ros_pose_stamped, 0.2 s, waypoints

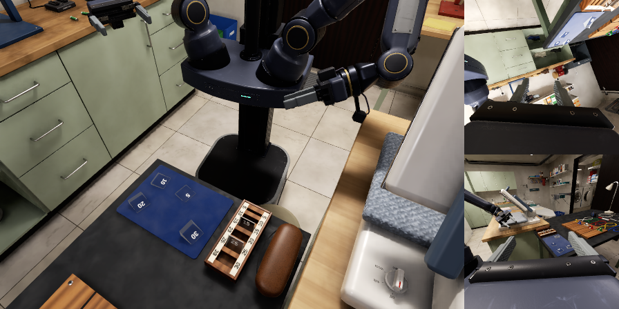R 373 -206 290, 51 86 -7, 86 -51 1, 110. L 385 246 184, 34 -86 -39, 89 17 42, 51. Camera 924 328 584, -61 -26 -75, -39 92 -1
right_pose: {position: {x: 0.3726, y: -0.2062, z: 0.2902}, orientation: {x: -0.634, y: -0.366, z: -0.594, w: 0.334}}
right_gripper: {position: 0.1100}
left_pose: {position: {x: 0.3849, y: 0.2465, z: 0.1838}, orientation: {x: 0.616, y: 0.561, z: -0.193, w: 0.519}}
left_gripper: {position: 0.0514}

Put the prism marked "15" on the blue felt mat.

right_pose: {position: {x: 0.3724, y: -0.2065, z: 0.2902}, orientation: {x: -0.633, y: -0.366, z: -0.594, w: 0.334}}
left_pose: {position: {x: 0.3926, y: 0.2260, z: 0.1742}, orientation: {x: 0.680, y: 0.521, z: -0.158, w: 0.490}}
